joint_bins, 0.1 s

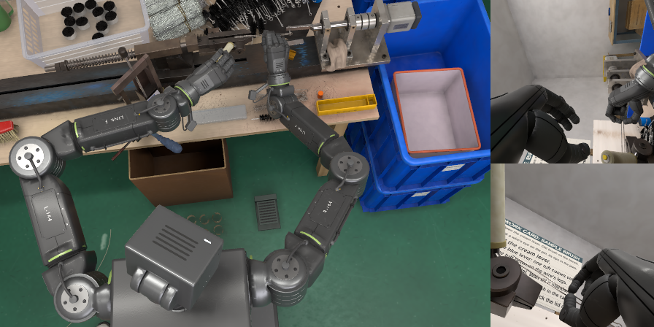R joints 72 42 -90 74 -73 -56 160, 748 -246 937, 97 22 -5, 9 -17 98, 0, tips 15 32 90, 16 46 91, 5 37 59, -8 34 52, -18 34 48. L joints 102 23 -94 101 15 -30 38, 610 -128 1024, 85 -26 -46, 1 88 -48, 26, tips 13 -20 104, 18 -59 105, 3 -59 105, -10 -59 102, -23 -61 92. Torso joints 557. Base. Camera 0 -175 1983, 34 1 -94, -8 -100 -4

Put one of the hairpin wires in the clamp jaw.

128 127 128 125 127 129 129 0 128 128 128 128 128 128 128 128 128 128 128 128 128 128 128 128 128 128 128 128 128 128 82 128 128 128 128 128 128 128 128 128 128 128 128 128 128 128 128 128 128 128
